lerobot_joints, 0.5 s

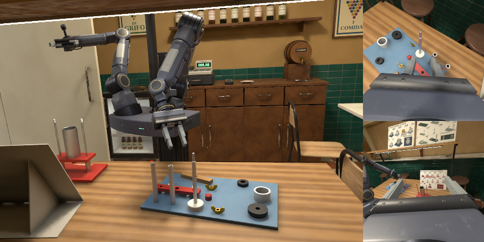R joints -2 -32 -43 103 50 87 89, 271 -354 559, 70 71 -7, 71 -71 -3, 110. L joints 33 25 12 111 72 -40 116, 481 495 197, 41 59 -70, 82 -57 0, 38. Torso joints 572. Base. Camera 1171 990 491, -80 -55 -25, -55 83 -5
{"right_j1.pos": -1.9, "right_j2.pos": -32.0, "right_j3.pos": -43.1, "right_j4.pos": 103.3, "right_j5.pos": 49.5, "right_j6.pos": 86.7, "right_j7.pos": 89.0, "right_grip.pos": 100, "left_j1.pos": 33.0, "left_j2.pos": 24.9, "left_j3.pos": 11.8, "left_j4.pos": 111.0, "left_j5.pos": 71.9, "left_j6.pos": -40.2, "left_j7.pos": 116.5, "left_grip.pos": 35, "t1.pos": 572.0, "forward.pos": 0.0, "left.pos": 0.0, "turn_left.pos": 0.0}

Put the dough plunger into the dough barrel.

{"right_j1.pos": -1.8, "right_j2.pos": -32.0, "right_j3.pos": -43.0, "right_j4.pos": 103.3, "right_j5.pos": 49.5, "right_j6.pos": 86.7, "right_j7.pos": 89.0, "right_grip.pos": 100, "left_j1.pos": 36.3, "left_j2.pos": 27.6, "left_j3.pos": 9.7, "left_j4.pos": 105.4, "left_j5.pos": 70.5, "left_j6.pos": -35.2, "left_j7.pos": 113.9, "left_grip.pos": 35, "t1.pos": 572.0, "forward.pos": 0.0, "left.pos": 0.0, "turn_left.pos": 0.0}
